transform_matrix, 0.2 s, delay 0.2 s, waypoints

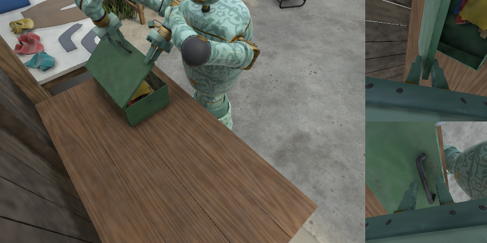R 453 -181 326, -35 0 -94, -94 -1 35, 35. L 408 -9 305, 73 2 -69, -69 -1 -73, 20. Base. Camera 730 670 863, -35 -48 -81, -79 61 -2
right matrix: 0.009 -0.938 -0.345 0.453 -1.000 -0.008 -0.003 -0.181 0.000 0.345 -0.938 0.326; gripper: 0.035
left matrix: 0.020 -0.688 0.725 0.408 -1.000 -0.009 0.020 -0.009 -0.008 -0.725 -0.688 0.305; gripper: 0.020
base: 0.000 0.000 0.000

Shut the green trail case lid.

right matrix: 0.010 -0.938 -0.345 0.452 -1.000 -0.009 -0.003 -0.180 0.000 0.345 -0.938 0.322; gripper: 0.032
left matrix: 0.020 -0.695 0.719 0.408 -1.000 -0.009 0.019 -0.009 -0.007 -0.719 -0.695 0.305; gripper: 0.019
base: 0.000 -0.001 0.000
